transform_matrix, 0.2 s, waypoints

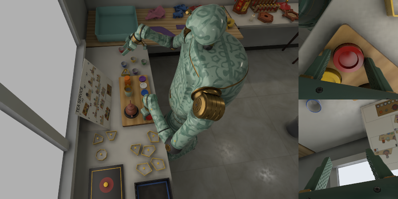R 466 -329 271, 64 0 -77, 0 100 0, 66. L 271 60 38, 0 0 -100, 80 60 0, 66. Base. Camera 298 578 1095, -2 -53 -85, -100 -3 4
right matrix: -0.768 -0.002 0.640 0.466 -0.001 1.000 0.002 -0.329 -0.640 0.001 -0.768 0.271; gripper: 0.066
left matrix: -0.599 0.801 0.002 0.271 0.801 0.599 0.000 0.060 -0.001 0.002 -1.000 0.038; gripper: 0.066
base: 0.000 0.000 0.000

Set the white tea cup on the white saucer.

right matrix: -0.769 -0.002 0.640 0.466 -0.001 1.000 0.002 -0.329 -0.640 0.001 -0.769 0.271
left matrix: -0.599 0.801 0.001 0.272 0.801 0.599 0.000 0.062 -0.001 0.001 -1.000 0.051
